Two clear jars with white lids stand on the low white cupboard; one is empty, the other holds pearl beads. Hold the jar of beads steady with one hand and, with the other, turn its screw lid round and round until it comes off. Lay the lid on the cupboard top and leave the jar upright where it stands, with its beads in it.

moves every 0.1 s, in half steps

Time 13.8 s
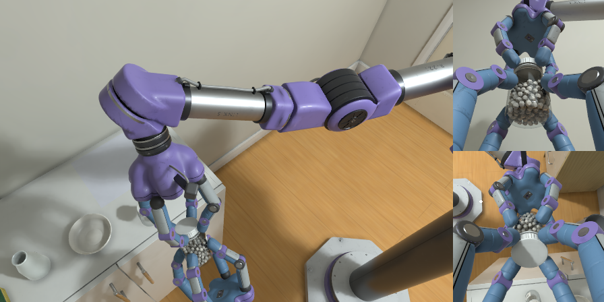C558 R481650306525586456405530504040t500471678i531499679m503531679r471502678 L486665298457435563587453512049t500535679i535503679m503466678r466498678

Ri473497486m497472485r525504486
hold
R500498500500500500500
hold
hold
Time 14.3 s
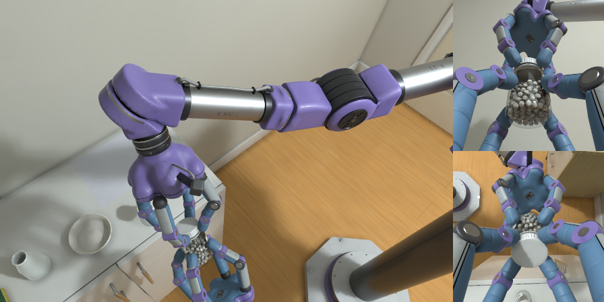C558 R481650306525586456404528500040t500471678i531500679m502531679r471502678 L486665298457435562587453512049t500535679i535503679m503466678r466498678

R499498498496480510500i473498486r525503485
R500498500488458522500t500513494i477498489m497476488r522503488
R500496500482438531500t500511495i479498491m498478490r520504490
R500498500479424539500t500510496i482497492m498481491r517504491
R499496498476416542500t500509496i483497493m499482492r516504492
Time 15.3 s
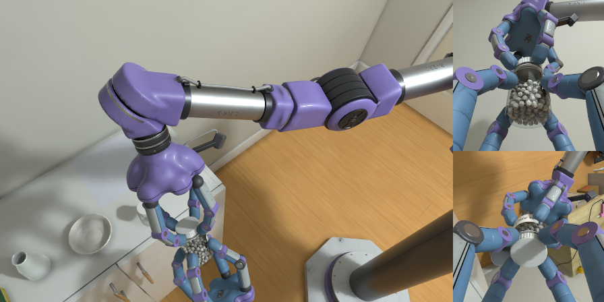C558 R481649306525586456470464412041t500470679i531500679m501531679r470500679 L486665298457435563588453512049t500535679i535503679m503466678r466498678

R500496500476414542500i486498494
R500496500474416543500
R500498500475416545500t500509496r514505493
R498498501475416545500m499486494
R498496501477416544500
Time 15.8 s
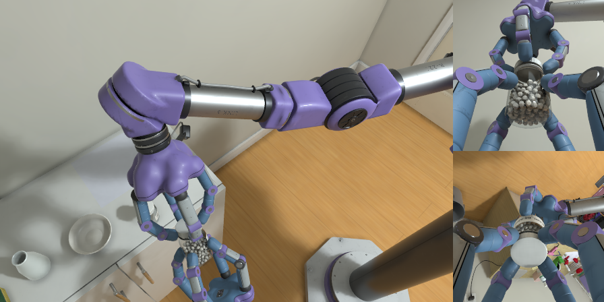C558 R481649307525586456553450432041t500470679i531500679m501530679r470500679 L486665298457435563588453511049t500535679i535503679m503466678r466498678

R498496501476416542500
R498496501476416542500
R499496503475416545500
R501496502475416545500
R499496503476416542500
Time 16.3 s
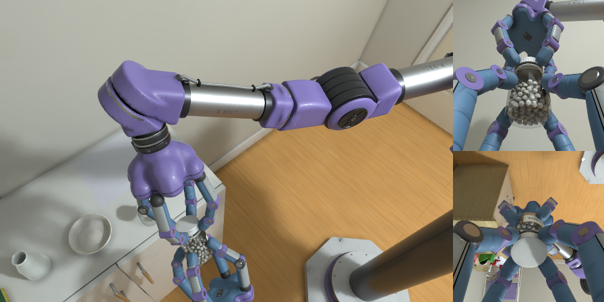C558 R481649307525586456596474502041t500470679i531500679m501530679r471500678 L486664298457435563588453512049t500535679i535503679m503466678r466498678

R498494501476416542500
R498494501475416545500
R498496501475416545500
R498496501476416542500i485500493m496486493r512503494
R500500500477418540500
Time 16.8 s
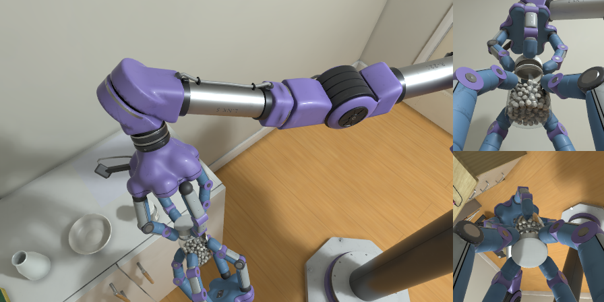C558 R481648307525586456568517571041t500470679i531500679m502531679r471501678 L486665298457435563587453512049t500535679i535503679m503466678r466498678

R501500502480430534500
R501500502484446528500
R500500500492470516500
hold
hold
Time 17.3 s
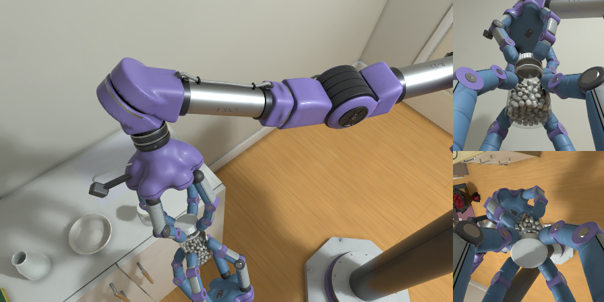C558 R481648307525587456529536589041t500470679i531501679m500531679r470500678 L486665298457436563587453512049t500535679i535503679m503466678r466498678

hold
hold
R495486509
R489476520t501508496m498485494
R481486544506506500500
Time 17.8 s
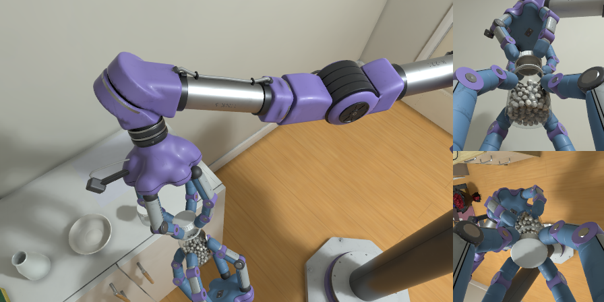C558 R480645309525587456530536588041t500470679i531501679m500531679r470500678 L486665298457436563587453512049t500535679i535503679m503466678r466498678

R477512566514514498500
R474540578518522497500
R474562580519526494500
R477578574519530494500
R477584570517530495500
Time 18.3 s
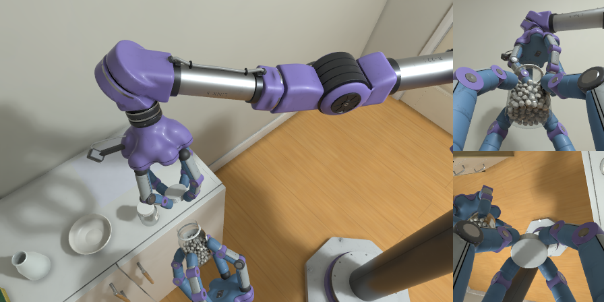C558 R473657328521592465548521585041t500471678i531501679m500531679r470500678 L486665298457436563587453512049t500535679i535503679m503466678r466498678

R479588565516530496500
R479588565516532498500
R481588564517532499500
R484588565515530500500
R484586567516528502500
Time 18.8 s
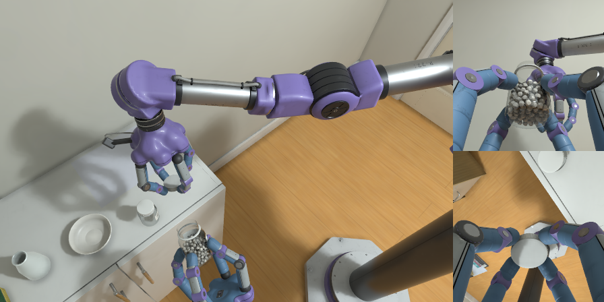C558 R468680346515595474571508570041t500470678i531501679m500531679r470500678 L486665298457436563587453512049t500535679i535503679m503466678r466498678

R485584569517528504500
R488582570518526506500
R489582574518526506500
R492580575518526506500t501508497i485498493m499485494r513504495
R494580574518524506500
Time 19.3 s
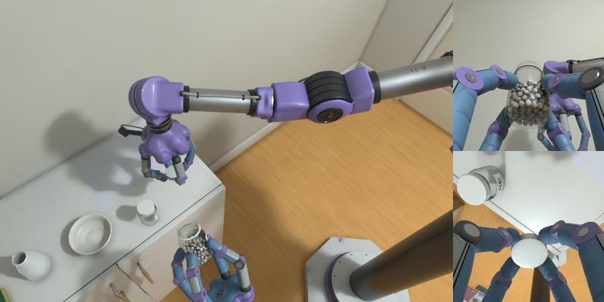C558 R465702365507599486586502551041t500470678i531501679m500531679r470500678 L486665298457436563587453512049t500535679i535503679m503466678r466498678

R493584572518522506500
R493586568518522506500
R494586554514522507500
R498586542511518506500
R499572524508514503500
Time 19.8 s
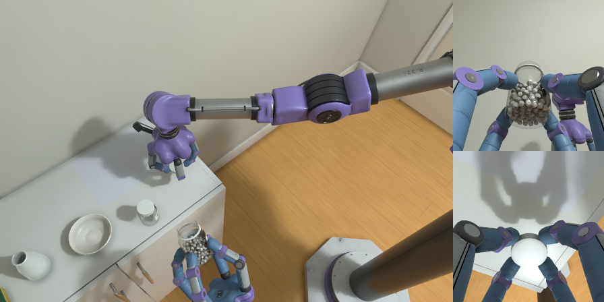C558 R463725382501600498594499534041t500470679i531500679m501531679r470501679 L486665298457436563587453512049t500535679i535503679m503466678r466498678

R500552506503508503500
R501534497501506502500
R502528499
hold
R500504500501500502500
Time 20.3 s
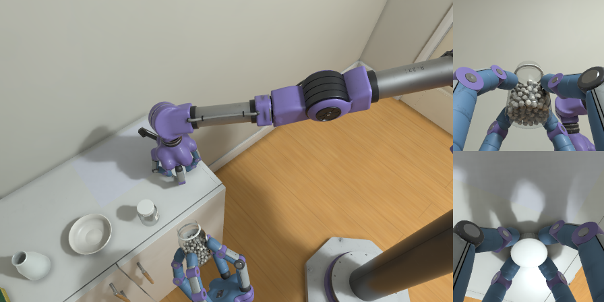C558 R464734383500600500596500529041t500470679i531500679m501531679r470501679 L486665298457436563587453512049t500535679i535503679m503466678r466498678

hold
hold
hold
hold
R500500500
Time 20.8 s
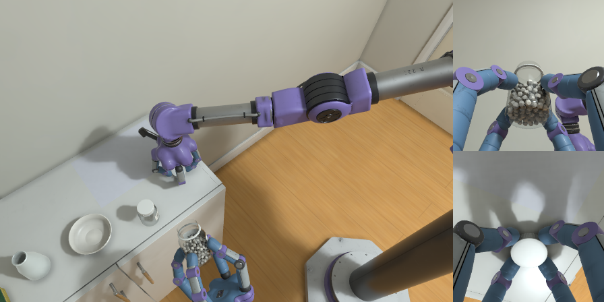C558 R464734383500600500596500529041t500470679i531500679m501531679r470500679 L486665298457436563587453512049t500535679i535503679m503466678r466498678

R500498500t501506497i488499495m498488495r510503496
Rt500502499i496500498m499496498r503501498
Rt500499500i501500500m500501500r499500500
Rt500497500i503500500m500503500r497500500
Rt500495500i505500500m500505500r495500500
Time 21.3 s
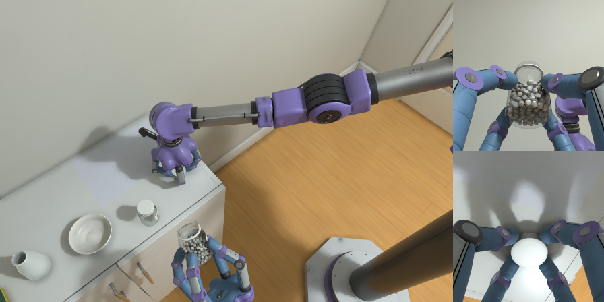C558 R464734383500600500596500529045t500469679i533501679m501533679r468500679 L486665298457436563587453512049t500535679i535503679m503466678r466498678

Rt500489500i510499500m500510500r489500500
Rt500491500i508499500m499508500r491500500
Rt500495500m499505500r494500500
Ri501500500
hold
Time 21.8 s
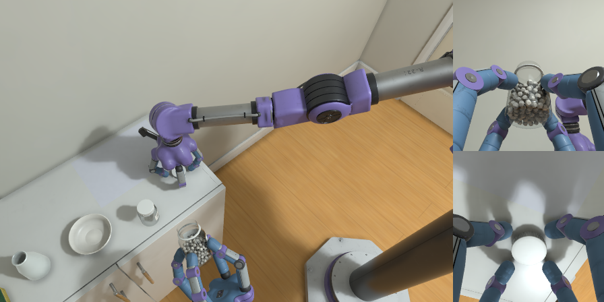C558 R464734383500600500596500529063t500459679i541500679m500542679r459500679 L486665298457436563587453512049t500535679i535503679m503466678r466498678

R499494498500502500500t500499500i501500500m500501500r499500500
R498458494497510499500
R497420486497518497500
R499404470493524494500i501500500
R503406449488528492500t500498500i502500500m500502500r498500500
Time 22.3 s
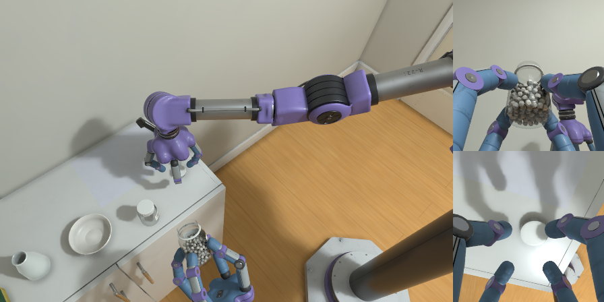C558 R463720380501600497598499518065t500458679i542500679m500543679r458500679 L486665298457436563587453512049t500535679i535503679m503466678r466498678

R506410435485530491500
R507412428485532489500t500497500i503500500m500503500r497500500
R507414423486530486500
R509416421486530486500t500497500i503500500m500503500r497500500
R509416423487528484500
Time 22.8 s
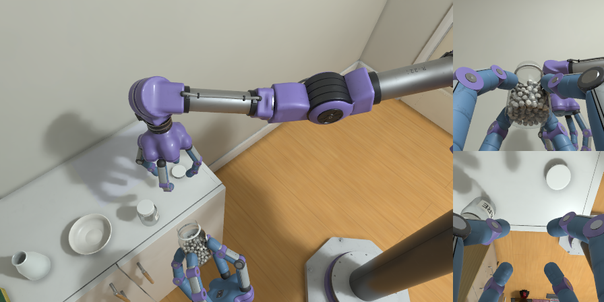C558 R465697361507598484599491491072t500454679i546500679m500546679r454500679 L486665298457436563587453512049t500535679i535503679m503466678r466498678

R513416426487528484500t500498500i502500500r498500500
R513412426489526483500
R516414429491524482500
R517410430491524484500
R519412436493524483500
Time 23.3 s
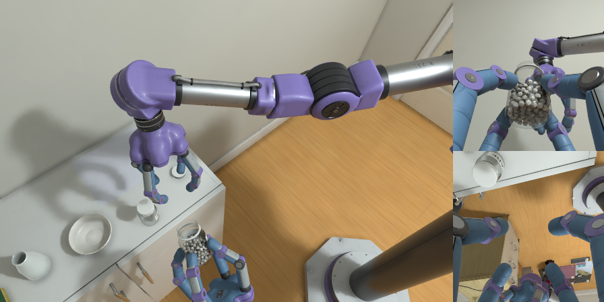C558 R469675342515595472592476469075t500452679i547500679m500547679r453500679 L486665298457436563587453512049t500535679i535503679m503466678r466498678

R521410435493522483500
R522412433493522483500
R525416429494522485500
R526424427493522483500
R525438425493522483500
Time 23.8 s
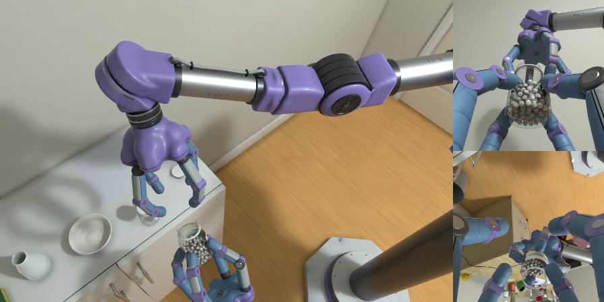C558 R475652323521591463579462452075t500452679i548500679m500547679r453500679 L486665298457436563587453512049t500535679i535503679m503466678r466498678

R524452427493520483500
R520470444493514488500
R515482462494508492500
R506492482
R501496493497502499500
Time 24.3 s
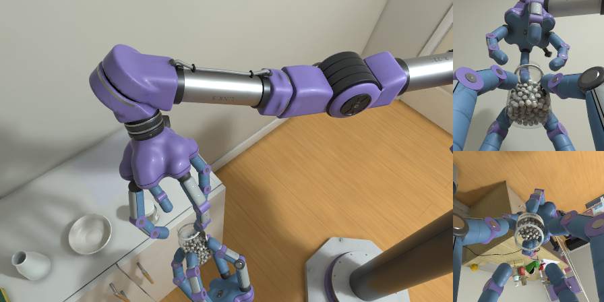C558 R479644310525587457569453446075t500452679i548500679m500547679r453500679 L486665298457436563587453512049t500535679i535503679m503466678r466498678

R500500500
R499502503500500500500
hold
hold
hold
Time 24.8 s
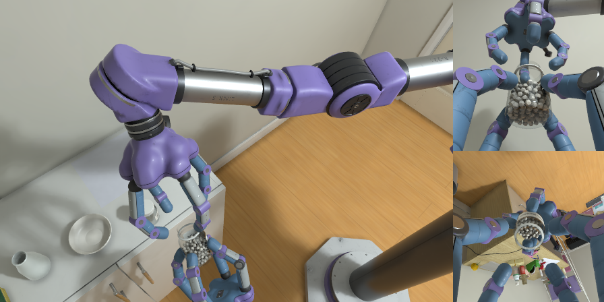C558 R479644310525586456569453446075t500452679i548500679m500547679r453500679 L486665298457436563587453512049t500535679i535503679m503466678r466498678

hold
R503510497499500498500t500505500i494500500m500494500r506500500
R505522491497500497500
R508530488495500498500t500505500i494500500m500493500r506500500
R510530487494500496500t500510500i489500500m500490500r510500500
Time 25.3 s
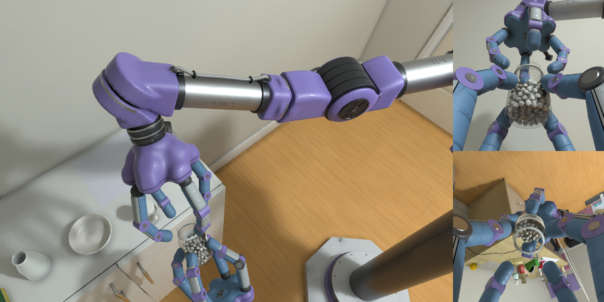C558 R480648308526585455569451447065t500457679i542500679m500542679r458500679 L486665298457436563587453512049t500535679i535503679m503466678r466498678

R508526488t500512500i487500500m500486500r513500500
R505520491497500497500t500512500i487500499m500486499r513500499
R504512494t500512500i486500499m500486499r514500499
Rt500512500i487500500m500489500r513500500
R500502500t500507500i494500500m500497499r502500499
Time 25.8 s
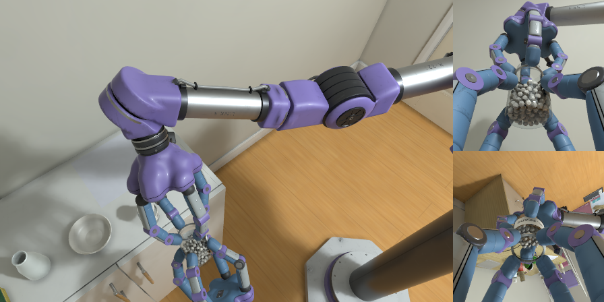C558 R481652306528583452567448448036t500473680i527500681m500528681r471500681 L486665298457436563587453512049t500535679i534503679m502466678r466498678

Rt500503497i494500496m500491495r507501495
Rt500507494i488500491m500484490r514500491
Rt500509493i485499490m500480489r518500490
Rm500482491r516500492
Ri486500493m500483492
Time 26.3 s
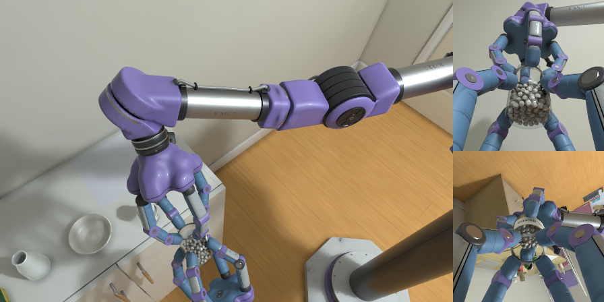C558 R481652306528583452567448448035t500473678i526500678m500527679r472499679 L486665298457436563587453512049t500535679i534502679m502466678r466499678

Ri486501493r515501493
Rm499484492
hold
hold
hold
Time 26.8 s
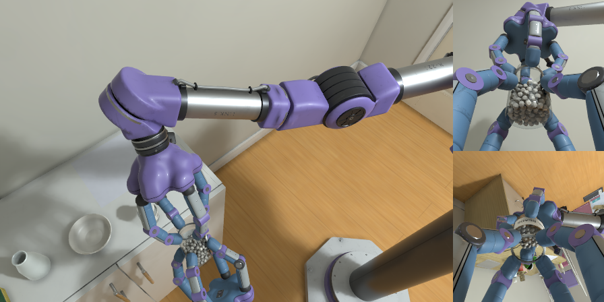C558 R481652306528583452567448448035t500473678i526500678m500528679r472500679 L486665298457436563587453512049t500535679i534502679m502466678r465499678

Lt500479489i469498483m498530484r529501484
Lt500489494i482498490m498518491r517501491
Lt500504499i502498498m498498498r498501498
Lt500513501i513498500m498487501r487501501
Lt500514501i515498501m499485501r486501501
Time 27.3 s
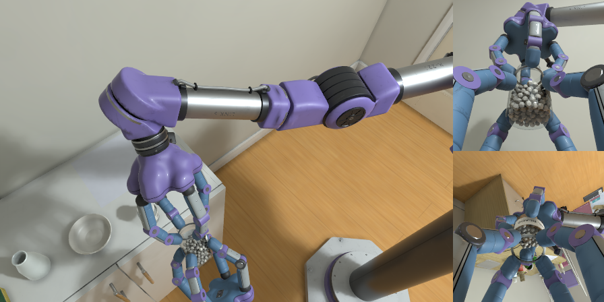C558 R481652306528583452567448448035t500473678i526500678m500528679r472499679 L486665298457436563587453512057t500539678i537501677m500463677r461499678

Lm499486502r487501502
Lt500503500i505499501m500494501r495500501
Li501500500m500499500r499500500
L503504497t500501500i501500500m500500499
L508514488t500501500
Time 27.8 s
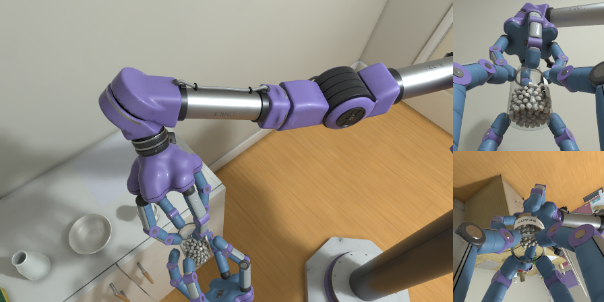C558 R481652306528584453567448448035t500473678i526500678m500528679r472499679 L486665298457436563587453512079t500549679i549500679m500451679r451500679

R499502503500498500500t500509496r516502493 L516524476t500506500i506500500m500494500r495500500
R497510510500494504500 L526536459
R492520518502490510500 L536538446t500507500i508500500m500492501r492500500
R490532528502488514500 L544524439t500506500i507500500m500493500r493500500
R490538532502484514500 L550506438503500501500t500501500i501500500m500499500r499500500
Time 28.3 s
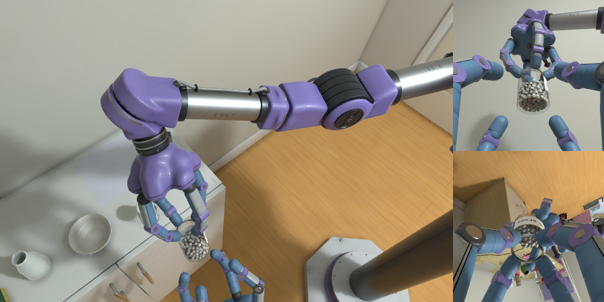C558 R480656310525586455574453452035t500473678i526500678m500527679r472499679 L494673287456436563587452512095t500557679i557500679m500443679r443500679

R489548541505480517500 L557492444t500507500i508500500m500492500r492500500
R486554549507476521500 L563482453
R489560557507472523500m500483492r516503492 L556480464500500500500t500506500
R490560560507470523500 L543484478
R490558560509470522500 L524490490
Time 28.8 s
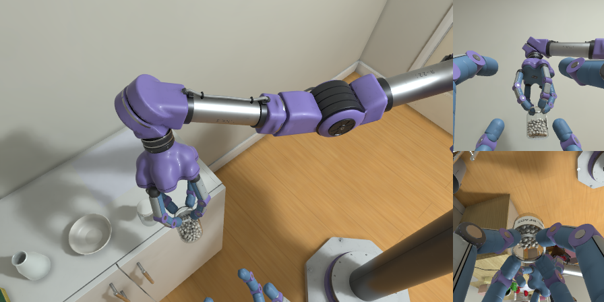C558 R477671324518592464590470469035t500473678i526500678m500527679r472500679 L508669275456436563587452512109t500564679i564500679m500436679r436500679

R493556561511470521500 L510496498
R496552560513470521500
R499552561512470519500 L500500500
R501548560513468516500
R504548561514468514500
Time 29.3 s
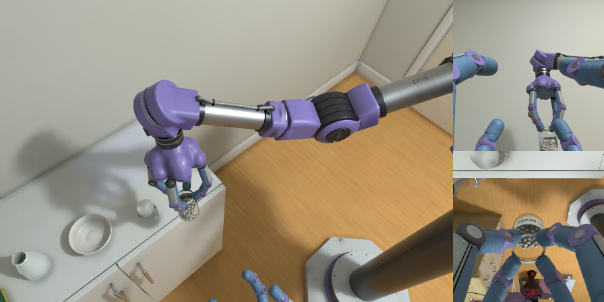C558 R475685340509597478599489494035t500473678i526500678m500527679r472500679 L509669275456436563587452512109t500564679i564500679m500435679r436500679

R505544559514468514500
R506544558513466512500
R508540555513466512500
R509540553513466510500
R510538550514466507500
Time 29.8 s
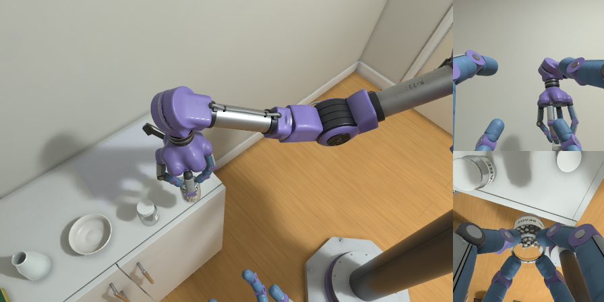C558 R477696356503600492597499524035t500473678i526500678m500527679r472500679 L509669275456436563587452512109t500564679i564500679m500435679r436500679

R508536546513464505500
R507536538509464505500
R506536530506464504500
R503540518503466501500
R500542511503470501500
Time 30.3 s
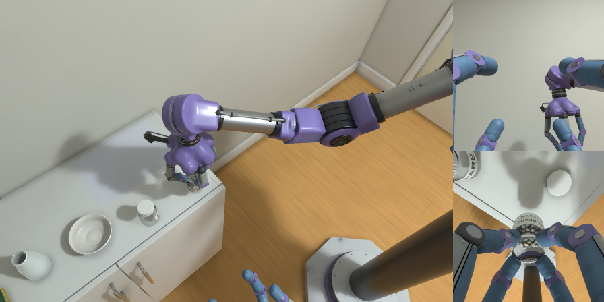C558 R478706365500600499584500554035t500473678i526500678m500527679r472500679 L509669275456436563587452512109t500564679i564500679m500435679r436500679

R500542506500478500500
R502536504500488500500
R499530503
R500526500
R500516500
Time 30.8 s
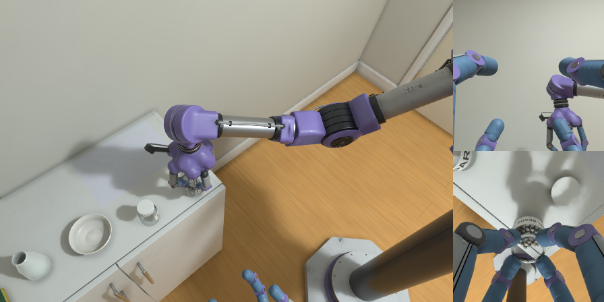C558 R478716366500600500578500563035t500473678i526500678m500527679r472500679 L509669275456436563587452512109t500564679i564500679m500435679r436500679

hold
R500500500
hold
hold
R500502500
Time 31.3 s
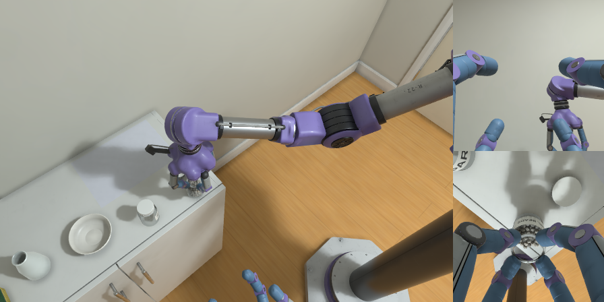C558 R478717366500600500578500563035t500473678i526500678m500527679r472500679 L509669275456436563587452512109t500564679i564500679m500435679r436500679

R500504500
R500504500
hold
hold
R502502499
R500500500t500507497i490501495m499487494r512502494
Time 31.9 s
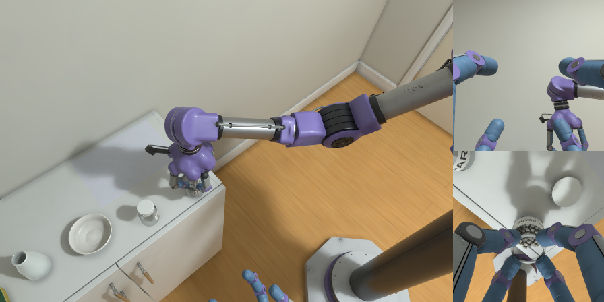C558 R478717366500600500578500563035t500473678i526500678m500527679r472500679 L509669275456436563587452512109t500564679i564500679m500435679r436500679

Rt500502499i496500498m500496498r504501498
R500500500t500499500i501500500m500501500r499500500
Rt500497500i503500500m500503500r497500500
Rt500495500i505500500m500505500r495500500
Rt500482500i518500500m500518500r483500500
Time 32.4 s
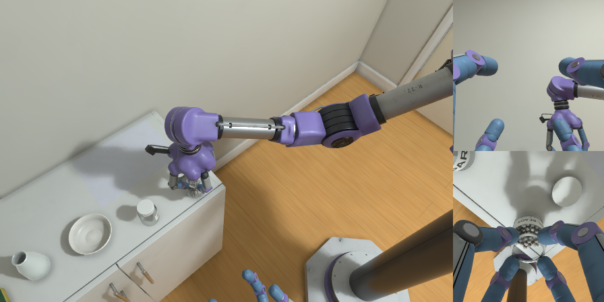C558 R478717366500600500578500563044t500468679i531500678m500532679r468500679 L509669275456436563587452512109t500564679i564500679m500435679r436500679

Rt500485500i516500500m500515499r486500500
Rt500490500i511500500
Rt500498500m500503500
hold
R500498500t500494500i507500500m500506500r494500500
R500484500t500492500i509500500m500508500r492500500
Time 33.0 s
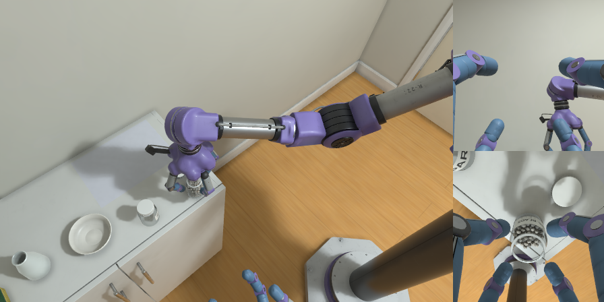C558 R478717366500600500578500563072t500454679i546500679m500546679r454500679 L509669275456436563587452512109t500564679i564500679m500435679r436500679

R501466502499500503500t500495500i506500500m500505500r495500500
R501450513499502509500t500493500i507500500m500507500r493500500
R504444526499506518500i506500500m500506500r494500500
R508450536496506528500t500493500i507500500m500508500r492500500
R518458538497506534500i505500500
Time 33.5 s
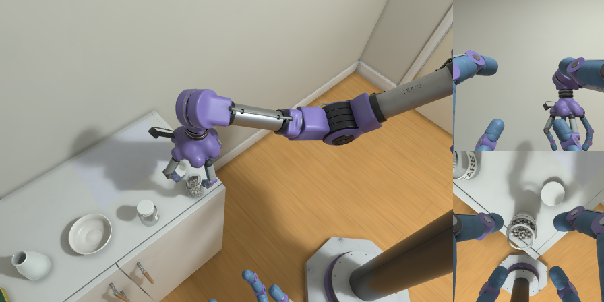C558 R479705371487599499579511560094t500443679i557500679m500556679r443500679 L509669275457436563587452512109t500564679i564500679m500435679r436500679

R529460534498502538500t500494500i506500500m500507500r494500500
R540456525498500538500t500495500i506500500r495500500
R546454511497496534500t500493500i507500500m500507500r493500500
R546456503497494529500
R539466495498494522500t500494500i506500500m500506500r493500500
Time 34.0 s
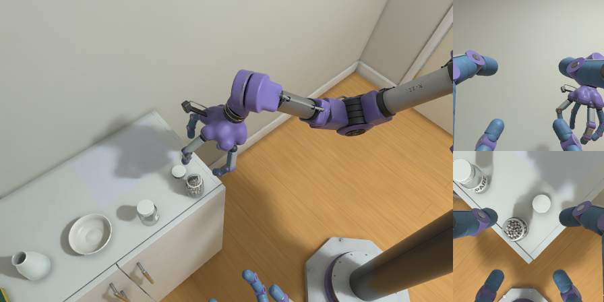C558 R488693376456590496571537560111t500434679i565500679m500565679r435500679 L509669275457436563587453512109t500564679i564500679m500435679r436500679

R528476495499496513500
R514488497499498507500m500503500
hold
hold
hold
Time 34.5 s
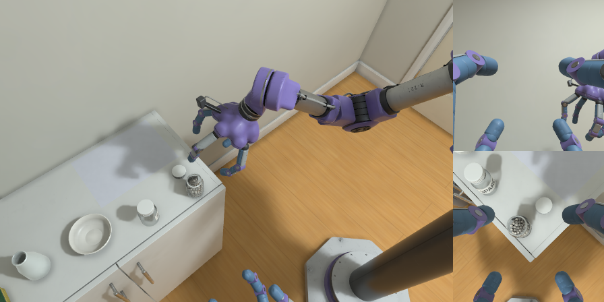C558 R491689375450586495567542561119t500431679i569500679m500569679r430500679 L509669275456436563587452512109t500564679i564500679m500435679r436500679

hold
hold
hold
hold
hold
